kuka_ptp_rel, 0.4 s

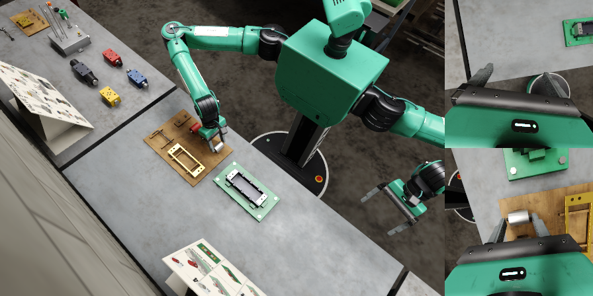R joints 84 57 -93 125 -91 70 -22, 459 -174 37, 1 29 -96, 100 0 1, 57. L joints 99 113 -78 140 -83 75 11, 359 439 196, 49 -15 -86, -31 -95 -1, 110. Torso joints 599. Base. Camera 917 257 1084, -38 -33 -86, -69 72 2

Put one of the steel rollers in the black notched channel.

R: PTP_REL {A1 -0.17, A2 0.07, A3 0.02, A4 -0.05, A5 -0.11, A6 -0.23, A7 -0.17}
R: GRIP(8.8)
